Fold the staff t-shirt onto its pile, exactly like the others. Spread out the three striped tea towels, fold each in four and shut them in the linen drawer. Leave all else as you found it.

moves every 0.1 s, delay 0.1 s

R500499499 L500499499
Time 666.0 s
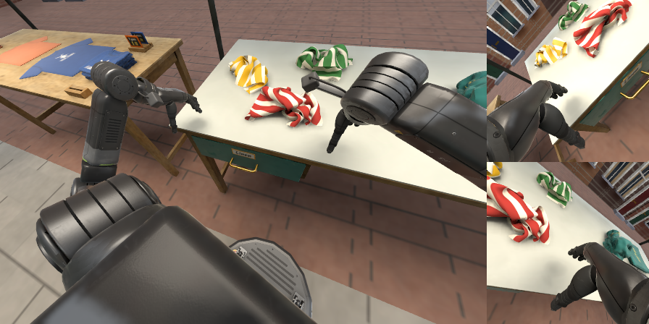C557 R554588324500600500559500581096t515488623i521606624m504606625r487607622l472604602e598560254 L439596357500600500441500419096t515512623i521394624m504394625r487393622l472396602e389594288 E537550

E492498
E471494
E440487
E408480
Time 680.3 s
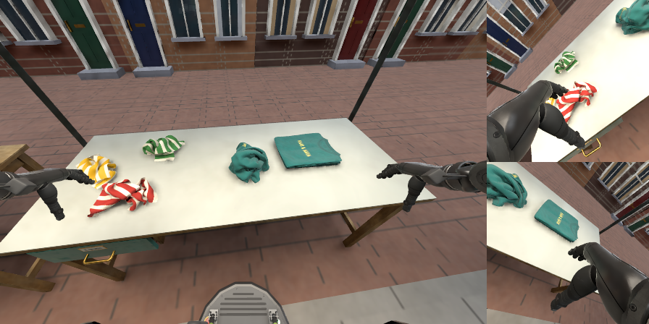C545 R613604323500600500500500600096t515488623i521606624m504606625r487607622l472604602e624590229 L375602316500600500500500400096t515512623i521394624m504394625r487393622l472396602e371600229 E500545

B528436514
B527438514
B526440513
B525443512
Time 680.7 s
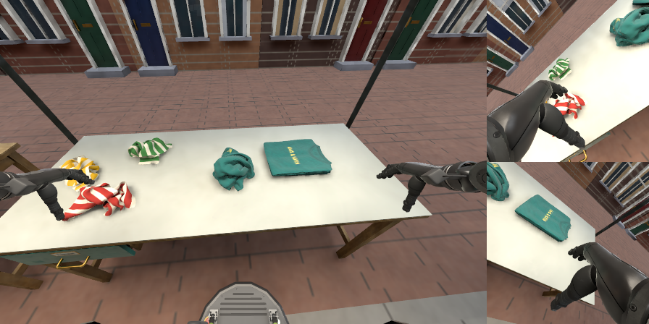C545 R613604323500600500500500600096t515488623i521606624m504606625r487607622l472604602e627590231 L375602316500600500500500400096t515512623i521394624m504394625r487393622l472396602e375600230 E500545

B524446511
B522451510
B519455510
R497498500500500500500 B518458509
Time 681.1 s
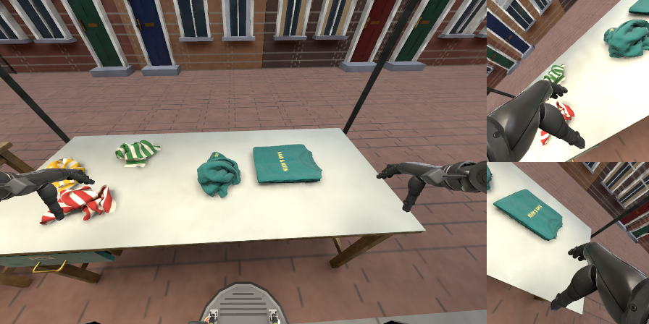C545 R613604323500600500500500600096t515488623i521606624m504606625r487607622l472604602e627590231 L375602316500600500500500400096t515512623i521394624m504394625r487393622l472396602e375600229 E500545

B516463508
B514468507
B511473506
B509479504
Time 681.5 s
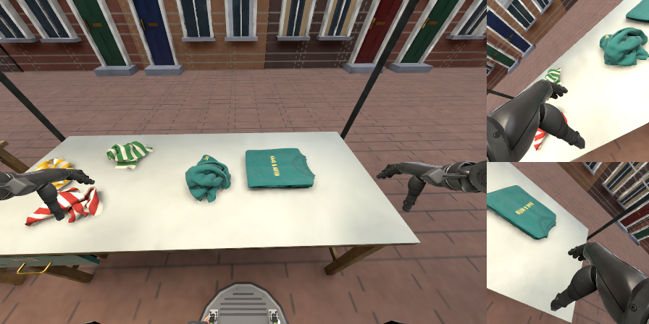C545 R613604323500600500500500600096t515488623i521606624m504606625r487607622l472604602e625590230 L375602316499600500500500400096t515512623i521394624m504394625r487393622l472396602e373600229 E500545

B507484503
B505490502
hold
hold
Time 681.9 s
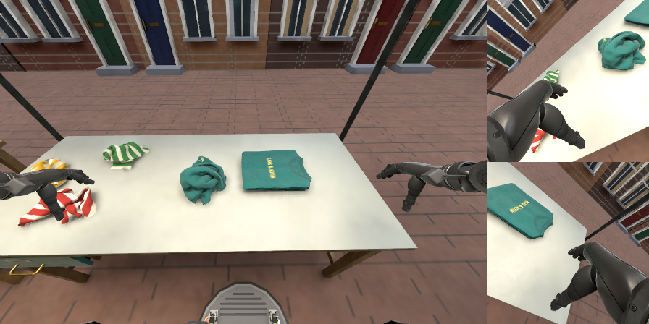C545 R613604323500600500500500600096t515488623i521606624m504606625r487607622l472604602e627590231 L375602316500600500500500400096t515512623i521394624m504394625r487393622l472396602e375600230 E500545

hold
hold
hold
hold
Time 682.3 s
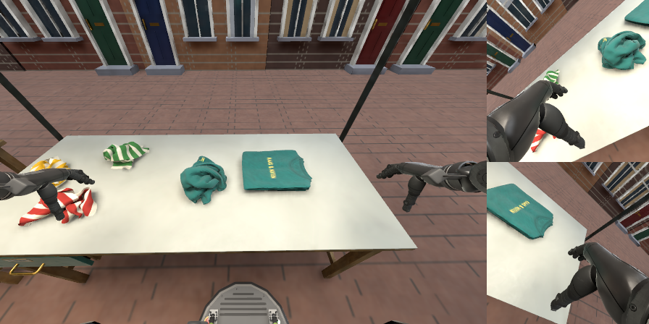C545 R613603323500600500500500600096t515488623i521606624m504606625r487607622l472604602e628590231 L376603316500600500500500400096t515512623i521394624m504394625r487393622l472396602e376600230 E500545

hold
hold
hold
B500502500
B502509500
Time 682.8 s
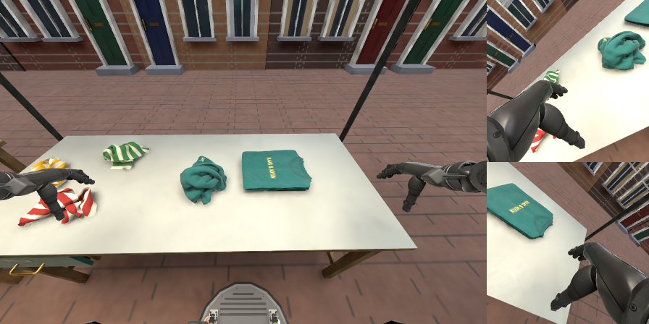C545 R613604323500600500500500600096t515488623i521606624m504606625r487607622l472604602e628590231 L376602316500600500500500400096t515512623i521394624m504394625r487393622l472396602e375600230 E500545

B506520500
B509532500
B511542500
B513550500
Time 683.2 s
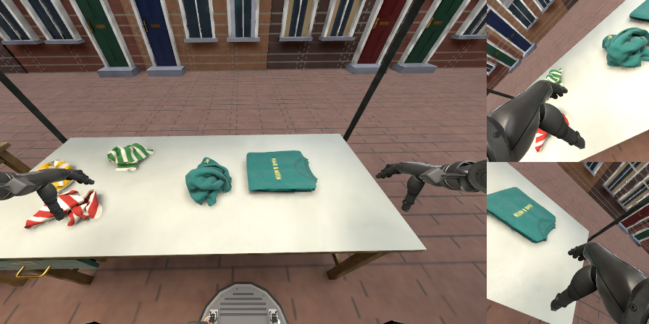C545 R612604324500600500500500600096t515488623i521606624m504606625r487607622l472604602e628590231 L374602316499600500501500400096t515512623i521394624m504394625r487393622l472396602e376600230 E500545

B515555501
B516558501
B516557500
B515554500
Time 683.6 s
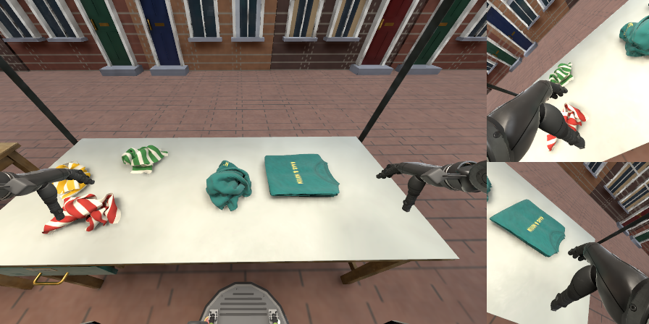C545 R613603323500600500500500600096t515488623i521606624m504606625r487607622l472604602e631590231 L376603316500600500500500400096t515512623i521394624m504394625r487393622l472396602e379600229 E500545

B513550500
B511543500
B509533500
B506522501
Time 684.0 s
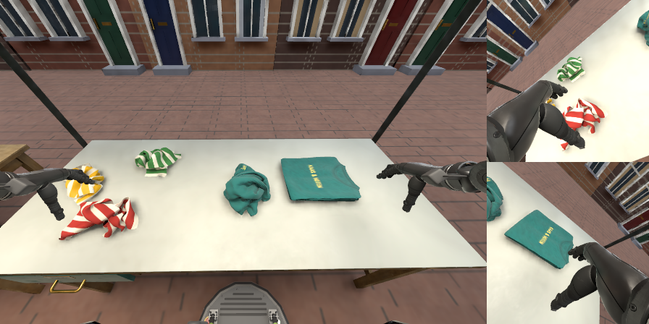C545 R614603323501600500500500600096t515488623i521606624m504606625r487607622l472604602e631590230 L376603316500600500500500400096t515512623i521394624m504394625r487393622l472396602e379600229 E500545

B503510500
hold
hold
hold
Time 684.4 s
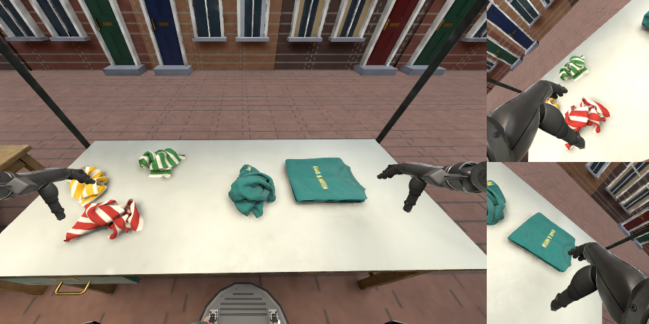C545 R614604323500600500500500600096t515488623i521606624m504606625r487607622l472604602e628591231 L376602316500600500500500400096t515512623i521394624m504394625r487393622l472396602e376600230 E500545

hold
hold
hold
hold
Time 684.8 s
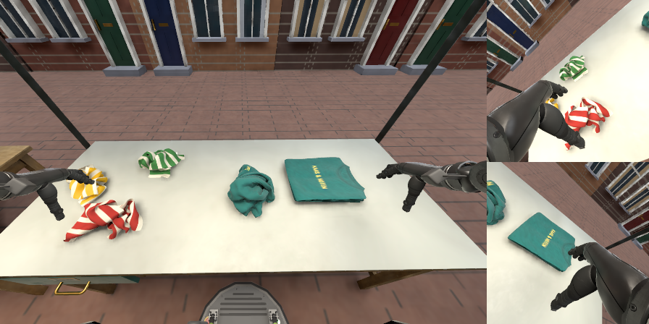C545 R613603323500600500500500600096t515488623i521606624m504606625r487607622l472604602e628590231 L376603316500600500500500400096t515512623i521394624m504394625r487393622l472396602e376600230 E500545

hold
E500501
E500511
E500528
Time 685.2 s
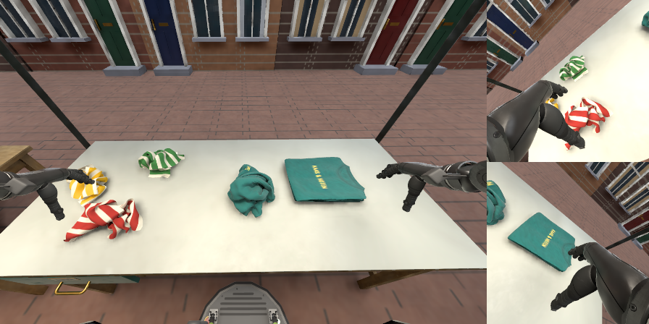C545 R613603323500600500500500600096t515488623i521606624m504606625r487607622l472604602e628590231 L376602316500600500500500400096t515512623i521394624m504394625r487393622l472396602e375600230 E500546

E500539
E500533
hold
hold
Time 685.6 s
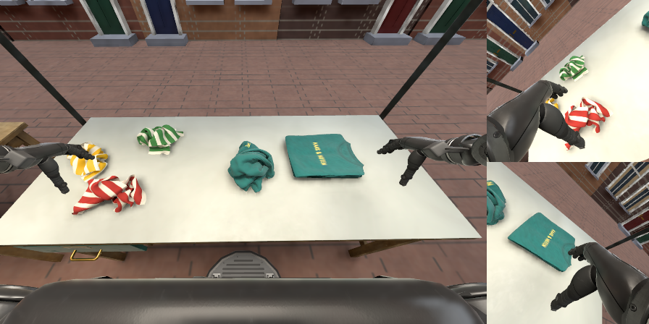C553 R613601325500600500500500600096t515488623i521606624m504606625r487607622l472604602e628588233 L376600318500600500500500400096t515512623i521394624m504394625r487393622l472396602e375597232 E500553

hold
hold
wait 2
R494502501500499500500t500501501i500499501m500498500r500498500l500499501 L509502507501501500500t500499500i500501500m500502500r500502500l500501501
R487505502500498500500t500507501i500493501m500493500r500493500l500495503 L518504515501502500500t500493501i500507501m500507500r500507500l500505503
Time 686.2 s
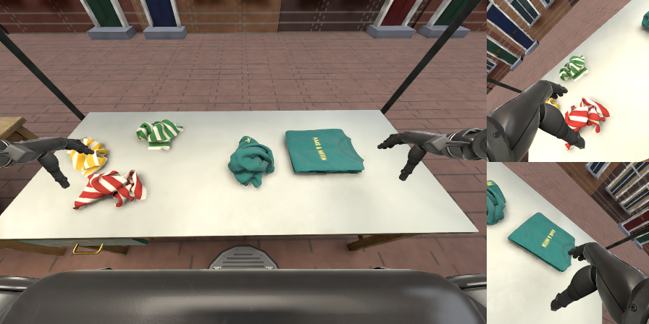C554 R612601325500600500499500600096t515488623i521605624m504606625r487606622l472604602e628587233 L377600319500600501500501400096t515512623i521395624m504394625r487394622l472396602e375597232 E500554

R480508502500496500500t500512501i500488501m500488500r500488500l500492504 L527506522502503499500t500488501i500512501m500512500r500512500l500508504
R476509503500495500500t500514501i500487501m500488500r500488500l501492504 L533507526502504499500t500486501i500513501m500512500r500512500l501508504
R474510503500495500500t500506500i500495500m500495500r500495500l501492504 L536508528503505499500t500494500i500505500m500505500r500505500l501508503
R474509503500496500500t500505500i500496500m500495500r500495500l500498501 L536508528503505499500t500495500i500504500m500505500r500505500l500502501
